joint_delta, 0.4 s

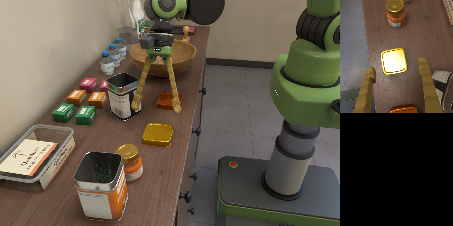R joints -31 19 140 21 77 -62, 529 396 78, -1 41 -91, 100 1 0, 96. Torso joints 191. Camera 388 951 462, 15 -80 -57, -98 -18 0

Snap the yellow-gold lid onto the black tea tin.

R481556564496493519500
